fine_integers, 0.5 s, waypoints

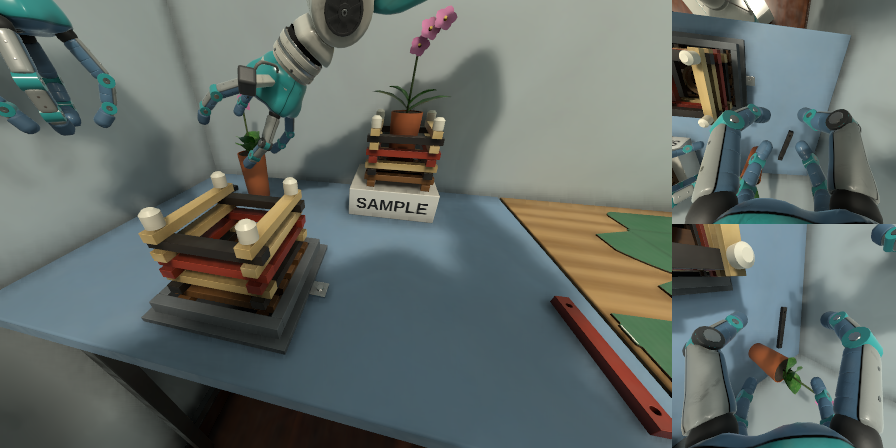R 563 -86 167, 48 54 -69, 85 -10 52, 101, tips 0 -58 124, 58 0 123, 0 57 123, -58 0 123. L 540 102 205, 0 0 -100, -19 98 0, 44, tips 0 29 124, 28 0 123, 0 -28 123, -28 0 123. Base. Head -27 33. Camera 156 -41 242, 74 -39 -54, -46 -89 0
56348,-8588,16720,-19585,-20993,-12287,10134,0,-5765,12368,5775,0,12337,0,5709,12337,-5772,0,12339,53974,10208,20451,-3071,31226,50,4386,0,2886,12356,2848,0,12345,0,-2840,12323,-2841,0,12269,0,0,0,-4784,5749

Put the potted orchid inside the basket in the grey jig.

65226,-14013,15682,-20739,-19834,-13300,10122,0,-5778,12366,5810,0,12333,0,5738,12334,-5807,0,12335,54034,10178,20554,-3073,31222,47,4388,0,2843,12310,2838,0,12350,0,-2834,12318,-2809,0,12263,-35,0,1,-4774,5748
